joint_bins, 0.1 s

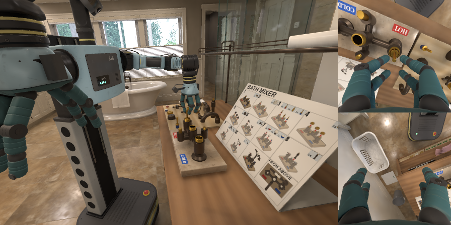R joints -36 85 63 116 -82 115 113, 345 -429 304, 0 0 -100, 0 100 0, 112, tips 19 -66 131, 19 66 131, -19 66 131, -19 -66 131. L joints 81 37 -82 101 83 -92 18, 465 111 156, 1 -1 -100, -69 72 -1, 20, tips 19 18 131, 19 -18 131, -19 -17 131, -19 17 131. Torso joints 651. Base. Camera 586 -578 416, -30 89 -36, 95 29 -7

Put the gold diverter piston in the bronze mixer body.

128 128 128 128 128 128 128 255 128 128 128 128 128 128 128 128 128 128 128 128 129 134 130 131 130 126 126 45 128 128 128 128 128 128 128 128 128 128 128 128 128 128 128 128
